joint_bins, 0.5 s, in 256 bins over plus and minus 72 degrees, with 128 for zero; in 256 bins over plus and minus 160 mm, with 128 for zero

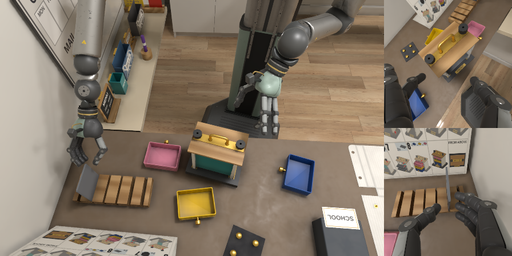R joints 69 47 -121 58 2 0 -170, 724 -442 921, 70 11 -71, 20 -98 5, 27, tips 0 -23 145, 23 22 146, 0 22 147, -23 21 147. L joints -10 3 -33 124 23 -77 50, 458 17 1021, 51 -28 -81, -69 -70 -19, 89, tips 0 54 145, 23 -102 130, 0 -53 147, -23 -102 129. Torso joints 931. Base. Camera 911 9 1661, -47 -19 -86, -32 95 -3

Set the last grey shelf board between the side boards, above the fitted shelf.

116 109 133 93 131 142 134 21 128 135 128 128 121 128 128 120 128 128 121 128 128 128 128 128 128 128 128 182 128 128 128 128 128 128 128 128 128 128 128 128 128 128 128 128
